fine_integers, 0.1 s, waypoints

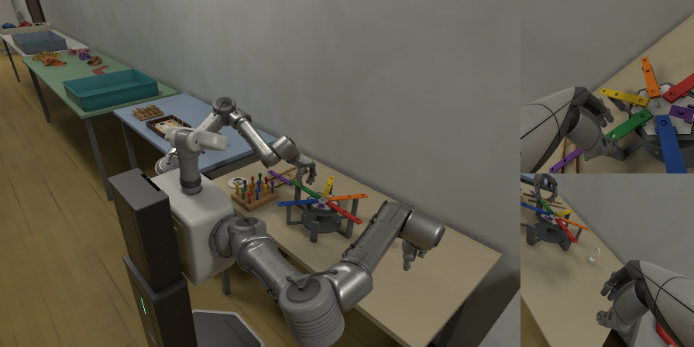R 416 -555 217, 1 0 -100, 94 34 1, 28, tips 15 29 134, 26 73 135, 7 73 135, -11 43 71. L 584 1 136, 2 0 -100, -100 4 -2, 28, tips 15 -28 134, 26 -73 136, 7 -73 135, -11 -44 69. Base. Camera -362 -841 952, 54 66 -52, 77 -64 -1
41620,-55497,21711,18037,25593,75,2798,1502,2879,13371,2589,7296,13488,689,7299,13532,-1068,4326,7122,58444,89,13643,-21701,22575,-201,2818,1491,-2840,13415,2587,-7274,13556,697,-7281,13518,-1054,-4437,6937,0,0,0

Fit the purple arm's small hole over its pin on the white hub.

41616,-55483,21720,18049,25617,78,2817,1515,2859,13375,2585,7211,13485,686,7304,13529,-1068,4325,7131,58340,663,17944,-21740,22543,-139,2855,1513,-2868,13413,2586,-7294,13560,693,-7201,13511,-1063,-4325,7115,-9,-4,-14
